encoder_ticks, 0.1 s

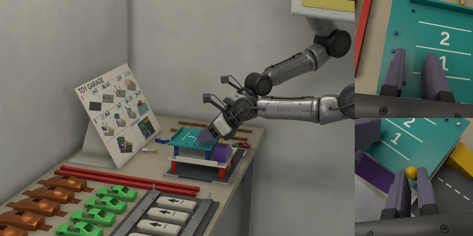R joints -47 -10 12 120 5 -22 -3, 209 -293 157, 74 -19 -64, -25 -97 0, 12. L joints 14 -8 -68 70 -1 -33 14, 334 -255 135, 39 -66 -64, -86 -51 0, 24. Torso joints 662. Base. Camera 1451 893 724, -62 -72 -31, -76 65 2
1514,1939,2181,3416,2099,1793,2017,12,2202,1954,1272,2847,2036,1668,2208,24,662,0,0,2048

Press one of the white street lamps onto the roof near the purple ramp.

1522,1940,2181,3402,2099,1798,2017,0,2202,1952,1272,2838,2035,1672,2209,24,662,0,0,2048
